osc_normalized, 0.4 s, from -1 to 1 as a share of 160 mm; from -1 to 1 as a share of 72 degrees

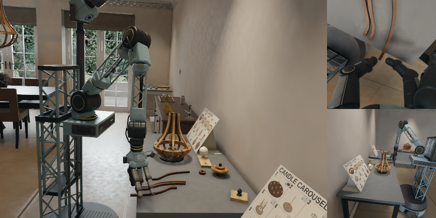R 440 -334 63, 0 1 -100, 57 -82 0, 21, tips 0 -23 175, 30 124 157, 0 21 178, -30 124 157. Base. Camera 655 -1475 674, -8 98 -20, 99 10 5

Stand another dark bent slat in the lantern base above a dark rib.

[-0.056, -0.023, -0.133, -0.004, 0.001, -0.302, 0.73, 0.000, 0.000, 0.000, 0.000, 0.000, 0.000, 0.000, 0.000, 0.000, 0.000, 0.000, 0.000, 0.000, 0.000, 0.000]
